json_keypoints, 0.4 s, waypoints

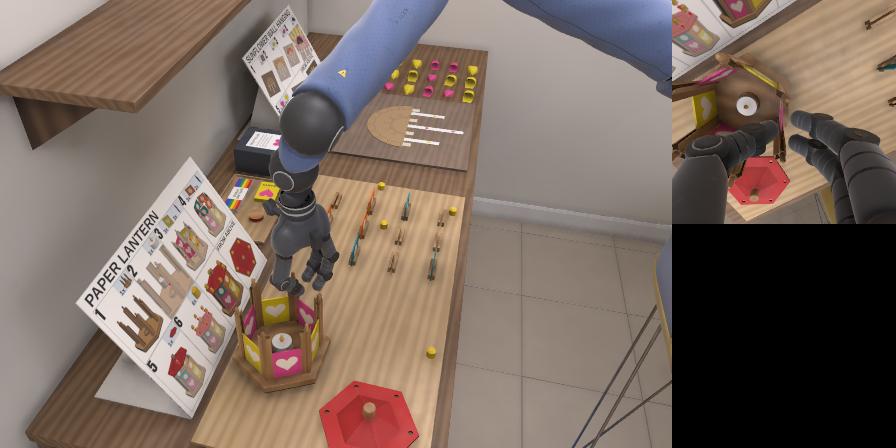R 786 36 964, -3 -6 -100, -53 -84 7, 11, tips 0 -18 176, 15 16 178, -15 16 178. Base. Camera 550 764 1742, 18 -75 -64, -97 -25 1
{"arm": {"points": [789.0, 43.0, 1084.1, 794.0, 49.0, 963.3, 777.2, 22.5, 965.4], "thumb": [0.0, -17.6, 176.3], "index": [15.2, 16.5, 178.0], "middle": [-15.2, 16.2, 177.8]}, "base": [0.0, 0.0, 0.000]}

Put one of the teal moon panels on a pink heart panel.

{"arm": {"points": [785.3, 15.9, 1140.3, 790.3, 21.4, 1019.5, 770.8, -3.4, 1021.7], "thumb": [0.0, -17.2, 176.1], "index": [15.2, 16.6, 178.0], "middle": [-15.2, 16.0, 177.7]}}
